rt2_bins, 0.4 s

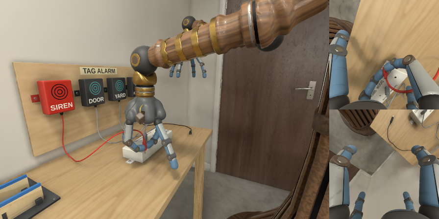R 585 43 291, 1 3 -100, 95 30 2, 195, tips 0 -110 179, 109 0 179, 0 109 179, -109 0 179. L 333 515 57, 5 1 -100, -11 99 1, 6, tips 0 13 162, 127 0 172, -1 -13 162, -124 0 173. Base. Camera -78 767 302, 75 -62 -23, -64 -77 -1

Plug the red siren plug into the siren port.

0 128 128 128 128 128 128 0 128 128 128 128 128 128 128 128 128 128 128 128 140 114 191 128 128 152 255 128 128 129 124 128 130 129 128 128 132 128 129 128 128 128
